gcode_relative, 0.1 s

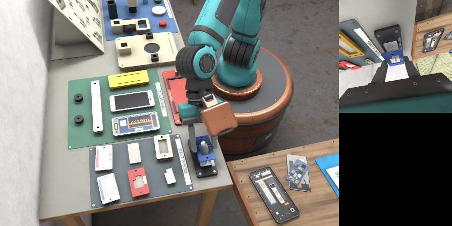R 702 -117 59, 56 22 -80, -36 93 1, 45. Camera 1170 -135 772, -62 -10 -78, -17 99 0

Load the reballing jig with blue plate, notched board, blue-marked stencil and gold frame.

G91 G1 X-0.1 Y0.1 Z-1.0 A-0.4 B-0.5 C0.0 S40.4
